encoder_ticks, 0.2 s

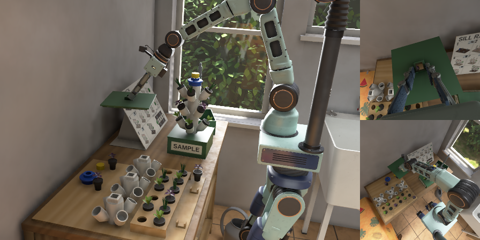R joints 7 15 10 108 3 23 -8, 627 38 341, 56 9 -82, 14 -99 -1, 35. Torso joints 438. Base. Camera 131 1395 790, 20 -91 -36, -97 -23 5
2126,2222,2163,3272,2078,2310,1957,35,438,0,0,2048

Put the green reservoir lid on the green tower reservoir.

2241,2190,2207,3260,2165,2366,1811,26,438,0,0,2048
